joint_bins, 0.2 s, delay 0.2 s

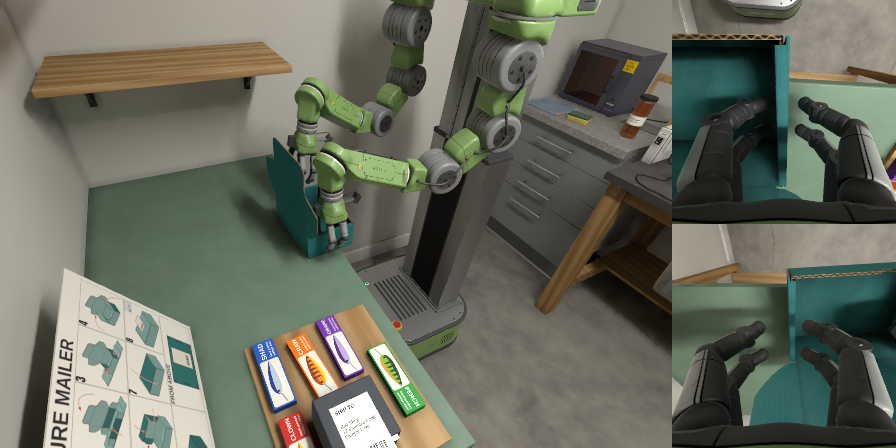R joints -14 -13 49 87 115 150 40, 479 -106 942, 17 0 -99, -2 100 0, 40, tips 18 -28 147, 18 28 147, -18 28 146, -18 -28 146. L joints -10 -8 45 72 53 -140 -24, 482 129 865, 0 1 -100, -3 100 1, 29, tips 19 23 146, 18 -23 147, -18 -22 147, -18 22 147. Torso joints 745. Base. Camera 831 803 1550, -37 -68 -64, -89 44 4

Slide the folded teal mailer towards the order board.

128 128 128 128 128 128 128 81 128 128 128 128 128 128 128 128 128 128 128 128 126 124 148 118 141 112 145 40 128 125 128 128 132 128 128 131 128 128 124 128 128 128 128 128
